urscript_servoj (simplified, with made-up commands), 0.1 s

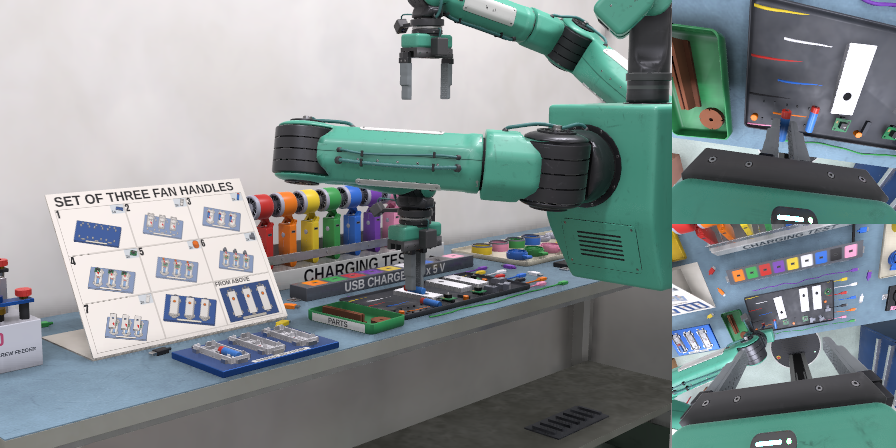R joints 124 10 -88 76 -59 105 -109, 536 35 1236, 0 0 -100, 0 -100 0, 110. L joints 95 41 -105 122 87 -78 81, 462 144 860, -1 0 -100, 0 -100 0, 13. Torso joints 562. Base. Camera -766 1496 1255, 73 -67 -15, -68 -73 0
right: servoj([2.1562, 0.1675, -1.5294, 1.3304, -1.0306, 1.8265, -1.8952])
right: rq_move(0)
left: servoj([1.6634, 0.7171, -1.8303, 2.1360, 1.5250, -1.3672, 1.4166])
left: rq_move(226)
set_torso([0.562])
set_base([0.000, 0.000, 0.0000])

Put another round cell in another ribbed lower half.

right: servoj([2.1508, 0.1702, -1.5323, 1.3416, -1.0340, 1.8183, -1.8905])
left: servoj([1.6822, 0.8128, -1.8497, 2.1675, 1.5251, -1.3671, 1.3507])
left: rq_move(237)
set_torso([0.567])
set_base([0.000, 0.000, -0.0001])
